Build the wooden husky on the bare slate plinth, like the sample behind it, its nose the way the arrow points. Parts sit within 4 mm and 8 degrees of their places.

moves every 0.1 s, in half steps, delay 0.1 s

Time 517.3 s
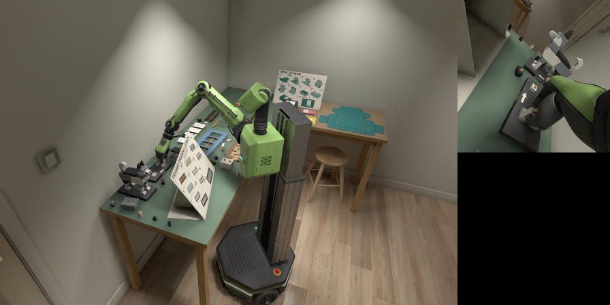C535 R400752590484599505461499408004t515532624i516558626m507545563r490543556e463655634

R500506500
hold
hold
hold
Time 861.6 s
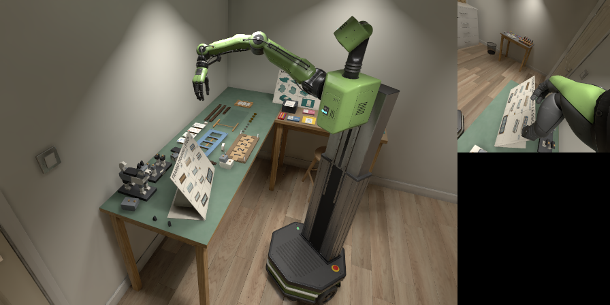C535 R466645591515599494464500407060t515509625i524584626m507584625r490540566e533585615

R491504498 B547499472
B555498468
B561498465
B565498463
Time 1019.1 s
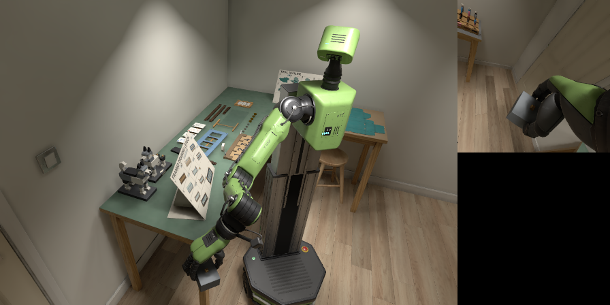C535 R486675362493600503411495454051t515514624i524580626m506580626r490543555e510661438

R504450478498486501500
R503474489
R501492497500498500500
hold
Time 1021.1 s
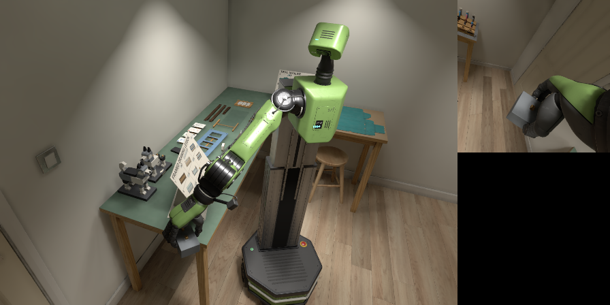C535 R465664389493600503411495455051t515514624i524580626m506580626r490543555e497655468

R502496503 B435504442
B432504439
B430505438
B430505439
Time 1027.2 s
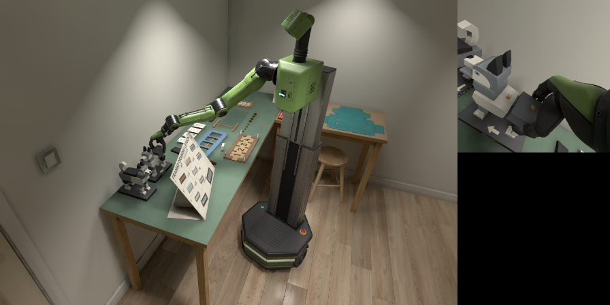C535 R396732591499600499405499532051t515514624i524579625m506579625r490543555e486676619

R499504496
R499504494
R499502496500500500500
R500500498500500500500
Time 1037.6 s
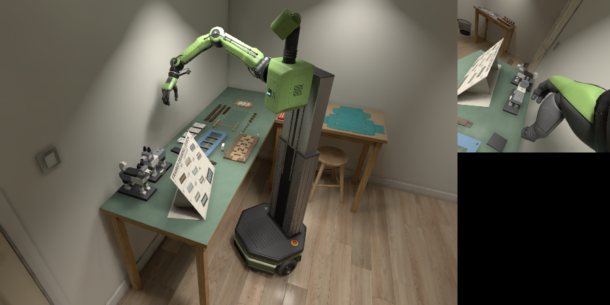C535 R413674636503600495452498412064t515507624i524586625m506586625r490540566e481590671

hold
R500504500
R500512500e500512500
R500520500e500522500
R500528500e500530500
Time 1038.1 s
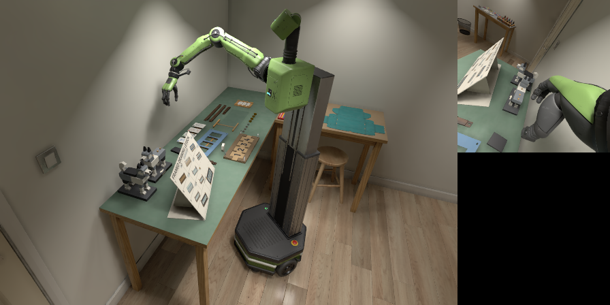C535 R413676636503600496452498412064t515507624i524586625m506586625r490540566e481591671

R500534500e500534500
R500542498e500540500
R500548498e500544500
R500554498e500548500
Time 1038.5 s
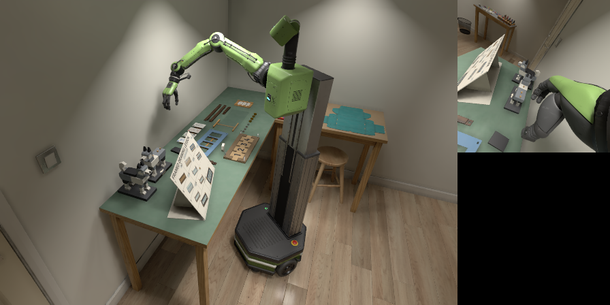C535 R413683636503600495452498412064t515507624i524586625m506586625r490540566e481598671

R500554500e500548500
R498550500e500546500
R498548500e500546500
R498544499e500544500
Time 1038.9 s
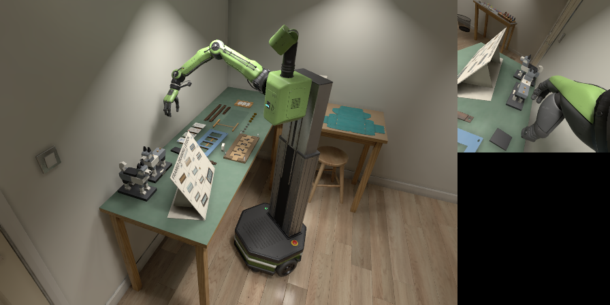C535 R413695636503600496451498413064t515507624i524586625m506586625r490540566e481611671

R500544498e500544500
R498548499e500546500
R498548499e500546500
R500548498e500546500
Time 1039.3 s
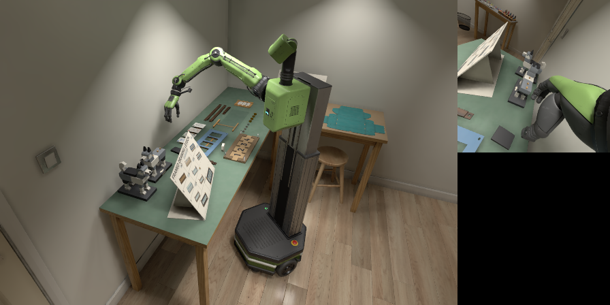C535 R413704636503600496451498413064t515507624i524586625m506586625r490540566e481619671

R500546498e500546500
R498544500e500544500
R498544500e500544500
R498546499e500546500
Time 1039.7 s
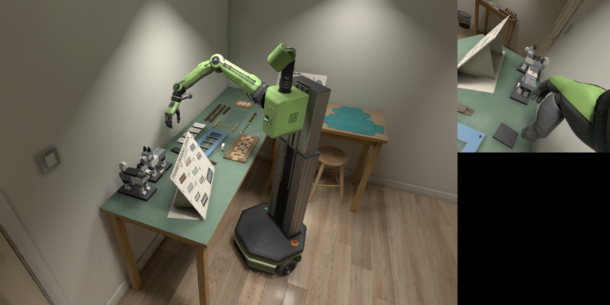C535 R413714636503600496452498413064t515507624i524586625m506586625r490540566e481629671

R500548498e500546500
R500548498e500546500
R498546500e500546500
R498548500e500546500
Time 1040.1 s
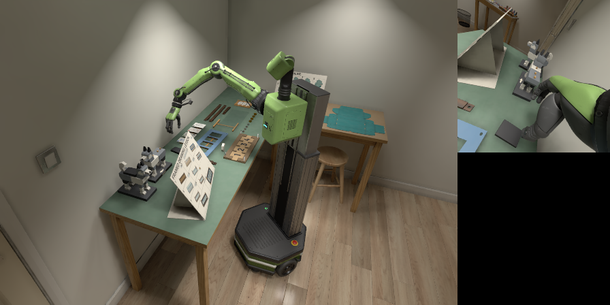C535 R413724636503600496452498413064t515507624i524586625m506586625r490540566e481639671

R498548499e500546500
R500550498e500546500
R500546498e500546500
R498544500e500546500
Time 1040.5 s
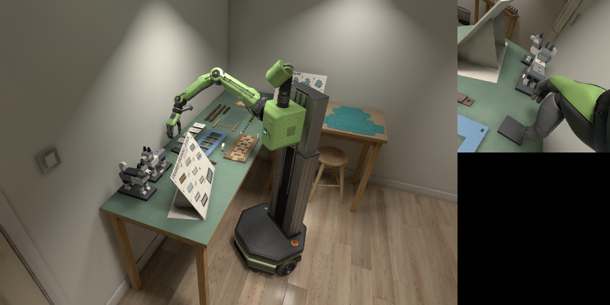C535 R413734636503600496451498413064t515507624i524586625m506586625r490540566e481649671

R498546500e500544500
R500548498e500546500
R500548498e500546500
R498546499e500546500
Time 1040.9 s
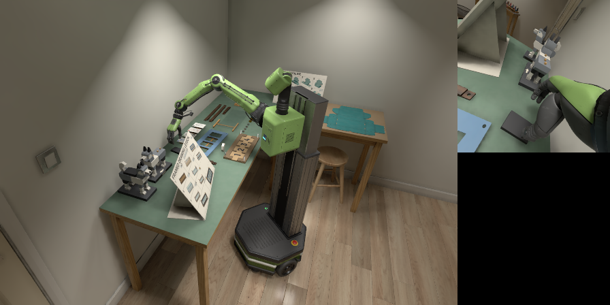C535 R413744636503600496452498413064t515507624i524586625m506586625r490540566e481659671

R498542500e500544500
R498536500e500544500
R500530500e500536500
R500522498e500524500
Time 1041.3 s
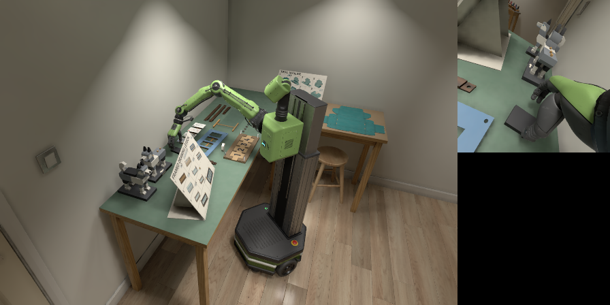C535 R413753636503600496452498412064t515507624i524586625m506586625r490540566e481668671

R500514498e500512500
R502506500
hold
hold
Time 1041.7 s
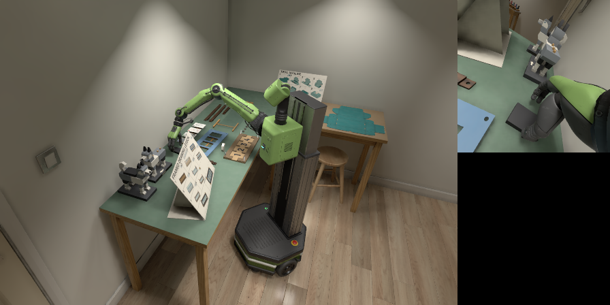C535 R413756636503600495452497412064t515507624i524586625m506586625r490540566e481672671

hold
R503514503501502498500
R506524507503506495500
R505530505504504499500
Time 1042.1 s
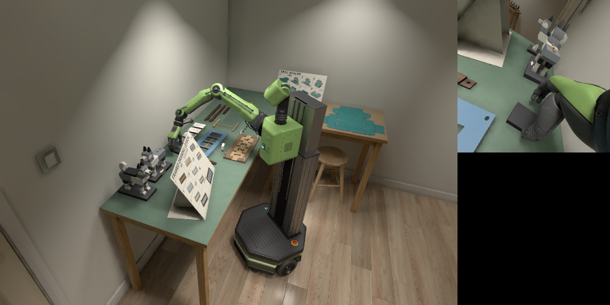C535 R413757636504600496451498413064t515507624i524586625m506586625r490540566e481672671

R504528501503502503500
R504522499503502505500
R502514500503500503500
hold
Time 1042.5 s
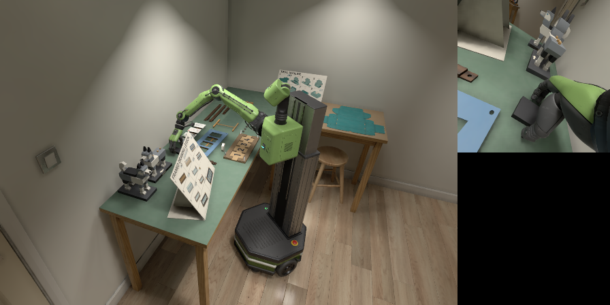C535 R414763637503600498449500414064t515507624i524586625m506586625r490540566e481674672

hold
hold
Rt500508500i500492500m500492500
Rt500512500i500488500m500488500
Rt500512500i500488500m500488500
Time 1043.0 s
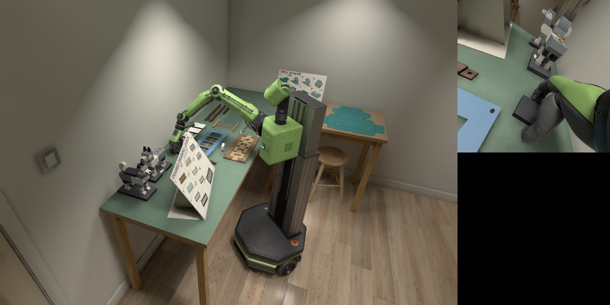C535 R414763637502600499449500414056t515511624i524582625m506582625r490540566e481674672

Rt500511500i500489500m500489500
Rt500501500i500499500m500499500
Rt501507499i499498499m500498499r500500498
Rt501513498i499496499m500497498r500500497
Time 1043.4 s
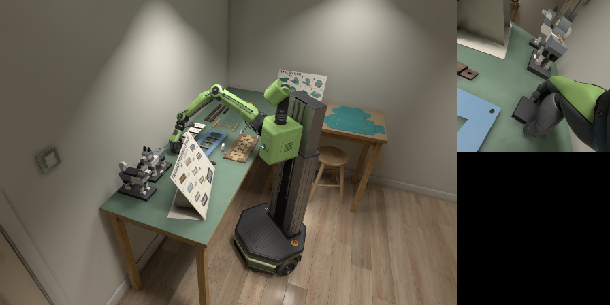C535 R414763637502600499450500414045t515515625i524575626m506575626r490540566e481674672

Rt501515497i499494499m500495498
R500500500500500502500t501515497i499491499m500492498r500500497
R500496500500498502500r500500497
R500490498499494502500t501514498
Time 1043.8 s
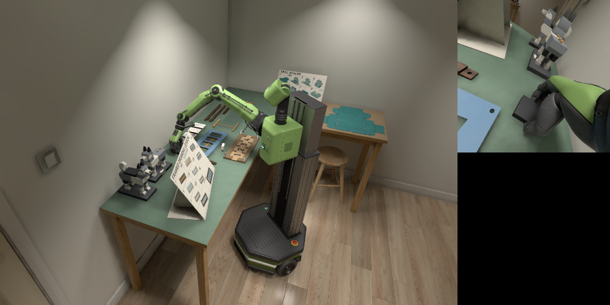C535 R414763637502600499450500414043t515517624i524575626m507576625r490540563e481674672

R500482500498494500500t501515498r500500497
R500474500498494499500
R500464500495492497500r500501497
R502468500495492497500
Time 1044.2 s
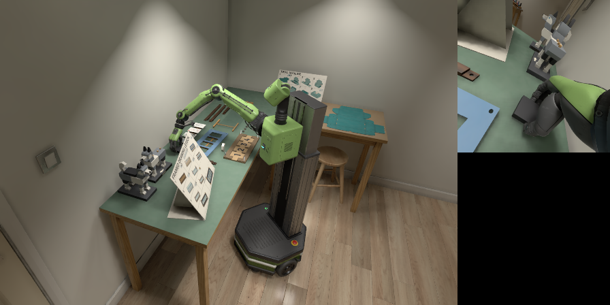C535 R414760637502600497453498412043t515517624i523575626m507575625r490540560e481673672

R500482500
R500496500r500501498
hold
hold
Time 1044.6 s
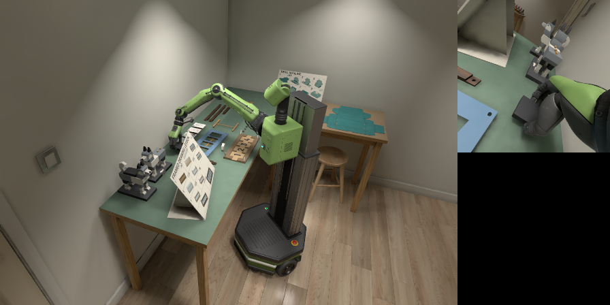C535 R414756637503600495456497410043t515517624i523575626m507575625r490542556e481672672

Rr500501499
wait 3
R502498500
R502492500e500492500
R500484500e500482498
R500476500e500474498
R500468500e500468498
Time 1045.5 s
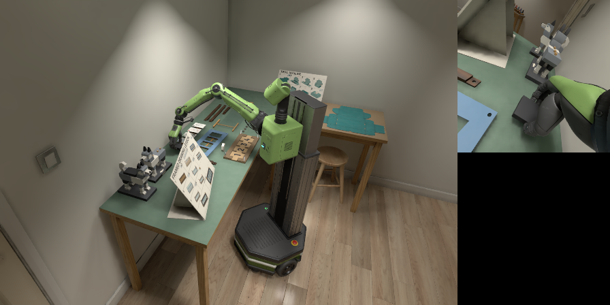C535 R414754637503600495456497410043t515517624i523575626m507575625r490543556e481671672

R500458500e500460498
R502452500e500456500
R502446500e500452500
R502446500e500452498
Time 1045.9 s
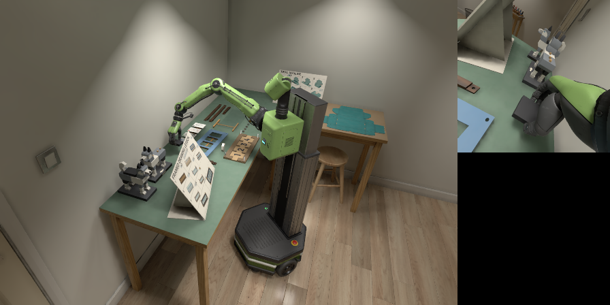C535 R414746637503600495456497410043t515517624i523575626m507575625r490543556e481663672

R500448500e500454498
R502450500e500454498
R502452500e500454498
R502454501e500456498
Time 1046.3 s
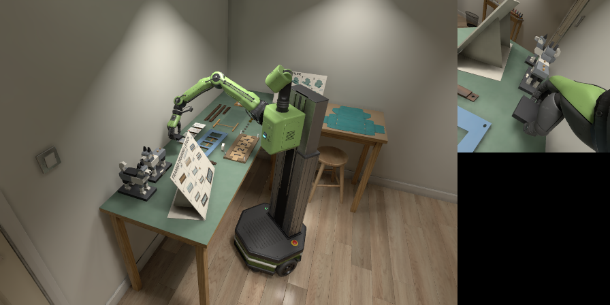C535 R414735637503600495457497410043t515517624i523575626m507575625r490543556e482652672

R502452501e500454498
R502452500e500454498
R502452500e500454498
R502452500e500454498
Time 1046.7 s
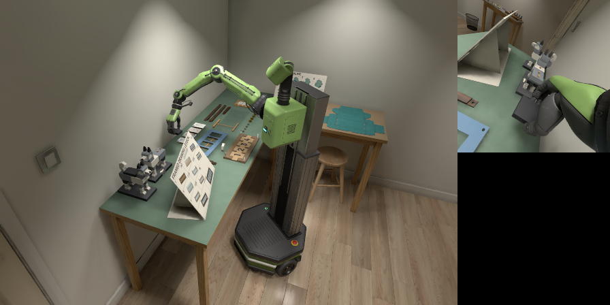C535 R414725637504600495457497410043t515517624i523575626m507575625r490543556e482643672

R502452500e500454498
R502454500e500456498
R502454500e500456498
R502452500e500454498
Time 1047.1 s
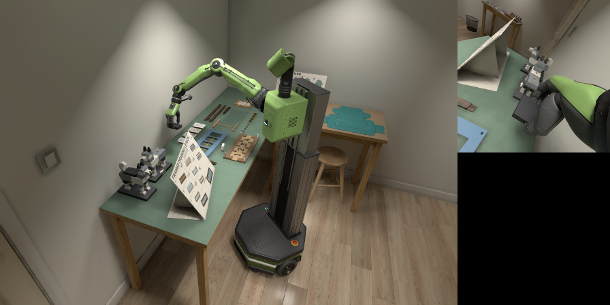C535 R414714637503600495456497410043t515517624i523575626m507575625r490543556e482630672

R502452500e500454498
R502452500e500454498
R502452501e500454498
R502454501e500456500
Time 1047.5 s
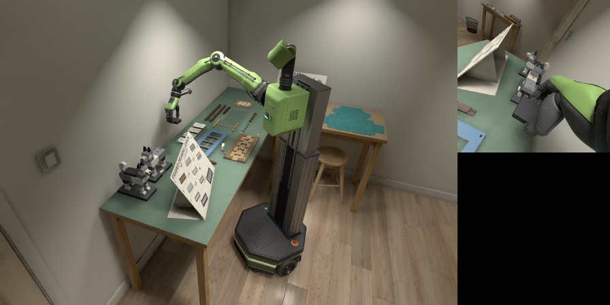C535 R414705637503600495456497410043t515517624i523575626m507575625r490543556e482622672

R502454500e500454498
R502452500e500454498
R502452500e500454498
R502452500e500454498
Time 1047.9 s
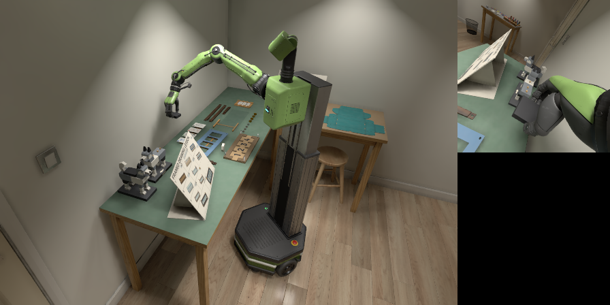C535 R414695637503600495456497410043t515517624i523575626m507575625r490543556e482613672

R502452500e500454498
R502456500e500456498
R502464500e498458499
R502472500e498466500
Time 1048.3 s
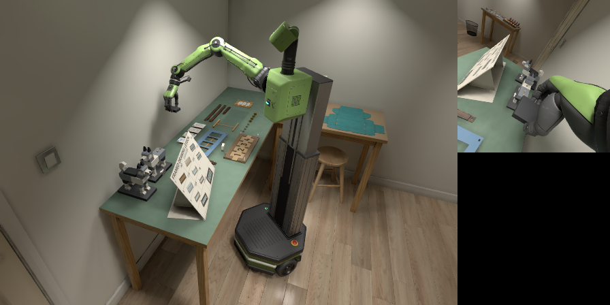C535 R414685637503600495456497410043t515517624i523575626m507575625r490543556e482603672

R502480500e500478498
R500490500
hold
hold
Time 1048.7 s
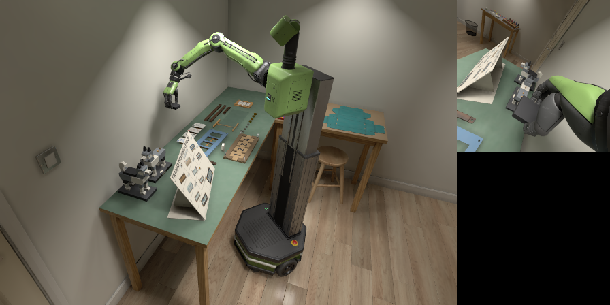C535 R414681637503600495456497410043t515517624i523575626m507575625r490543556e482598672

R500492498
R500482498e500482498
R500466500e500466498
R502452500e500454498
